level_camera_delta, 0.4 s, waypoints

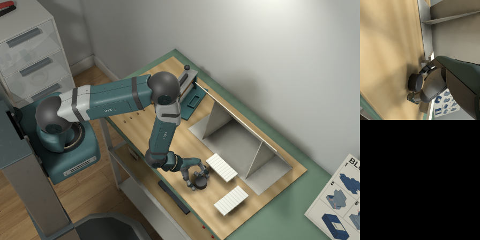R 44 1439 835, 43 79 -44, 71 0 71, 40, tips 15 8 124, 16 84 125, 6 43 74. Base. Camera 1467, -2 78 62, 100 2 0

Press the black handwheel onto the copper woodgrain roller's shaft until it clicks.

R500500500500500500491t500507500i500494500m500500500
